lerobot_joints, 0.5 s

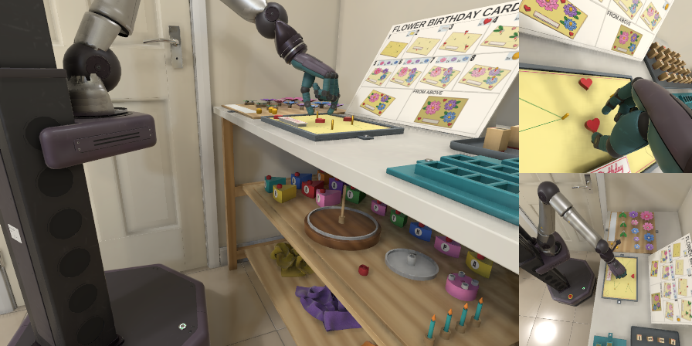R joints 20 28 -40 106 5 15 22, 359 -437 820, 1 -4 -100, 24 -97 4, 18, tips 15 24 124, 15 70 125, 7 44 74, -10 41 66, -21 39 59. Torso joints 504. Base. Camera -352 -697 901, 81 50 -31, 52 -85 0
{"j1.pos": 19.8, "j2.pos": 28.1, "j3.pos": -39.8, "j4.pos": 105.7, "j5.pos": 5.1, "j6.pos": 15.2, "j7.pos": 21.6, "grip.pos": 19, "thumb_x.pos": 15.0, "thumb_y.pos": 23.5, "thumb_z.pos": 124.5, "index_x.pos": 15.3, "index_y.pos": 70.2, "index_z.pos": 125.3, "middle_x.pos": 6.6, "middle_y.pos": 43.7, "middle_z.pos": 74.0, "ring_x.pos": -9.6, "ring_y.pos": 40.7, "ring_z.pos": 66.1, "little_x.pos": -21.4, "little_y.pos": 39.0, "little_z.pos": 59.4, "t1.pos": 504.3, "forward.pos": 0.0, "left.pos": 0.0, "turn_left.pos": 0.0}

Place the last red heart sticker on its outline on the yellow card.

{"j1.pos": 15.2, "j2.pos": 32.2, "j3.pos": -44.4, "j4.pos": 105.6, "j5.pos": 6.0, "j6.pos": 15.4, "j7.pos": 27.9, "grip.pos": 19, "thumb_x.pos": 14.2, "thumb_y.pos": 23.4, "thumb_z.pos": 124.5, "index_x.pos": 15.2, "index_y.pos": 69.6, "index_z.pos": 125.3, "middle_x.pos": 6.5, "middle_y.pos": 43.8, "middle_z.pos": 74.2, "ring_x.pos": -9.7, "ring_y.pos": 40.7, "ring_z.pos": 66.2, "little_x.pos": -21.2, "little_y.pos": 38.9, "little_z.pos": 59.4, "t1.pos": 504.3, "forward.pos": -0.2, "left.pos": 0.2, "turn_left.pos": 0.0}
